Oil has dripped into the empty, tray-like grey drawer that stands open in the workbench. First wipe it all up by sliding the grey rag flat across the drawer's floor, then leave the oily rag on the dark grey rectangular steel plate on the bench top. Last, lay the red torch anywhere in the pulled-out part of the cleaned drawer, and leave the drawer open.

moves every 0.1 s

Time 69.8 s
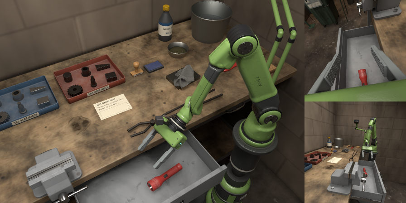C546 R497697369435557451440500580079

hold
hold
R500500500
hold
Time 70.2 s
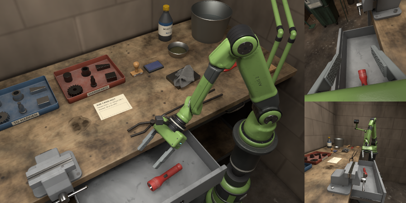C546 R496697369435557451440500580079

hold
hold
hold
hold
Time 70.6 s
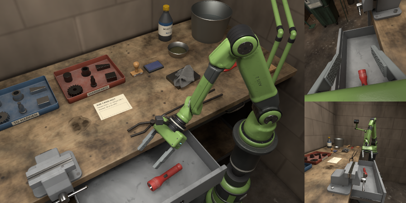C546 R496697369435557451440500580079

hold
hold
hold
hold
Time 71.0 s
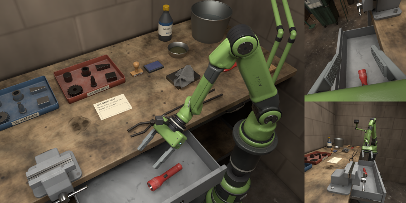C546 R496697369435557451440500580079

hold
hold
hold
hold
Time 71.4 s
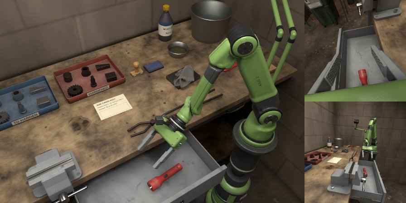C546 R496697369435557451440500580079

done
